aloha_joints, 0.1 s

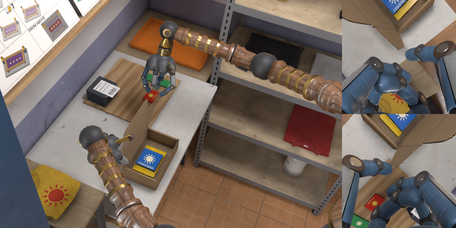R joints 39 68 -61 53 78 -94 7, 851 -364 258, 0 39 -92, 100 1 0, 39, tips 0 -29 175, -15 0 151, 0 30 179, 25 0 113. L joints 22 71 -75 63 84 -80 37, 851 37 259, 0 -39 -92, -100 -1 0, 39, tips 0 29 175, -15 0 152, 0 -30 179, 25 0 113. Torso joints 523. Base. Camera 381 783 1555, 21 -62 -76, -92 -40 7
[0.390, 1.237, -1.310, 1.095, 1.468, -1.392, 0.640, 0.20, 0.000, 0.029, 0.175, -0.015, 0.000, 0.152, 0.000, -0.030, 0.179, 0.025, 0.000, 0.113, 0.682, 1.180, -1.071, 0.916, 1.356, -1.641, 0.127, 0.20, 0.000, -0.029, 0.175, -0.015, 0.000, 0.151, 0.000, 0.030, 0.179, 0.025, 0.000, 0.113, 0.523, 0.000, 0.000, 0.000]

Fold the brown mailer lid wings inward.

[0.383, 1.234, -1.310, 1.087, 1.466, -1.388, 0.639, 0.20, 0.000, 0.029, 0.175, -0.018, 0.000, 0.149, 0.000, -0.030, 0.179, 0.026, 0.000, 0.114, 0.679, 1.177, -1.071, 0.914, 1.354, -1.637, 0.125, 0.20, 0.000, -0.029, 0.175, -0.018, 0.000, 0.150, 0.000, 0.030, 0.179, 0.026, 0.000, 0.114, 0.522, 0.000, 0.000, 0.000]
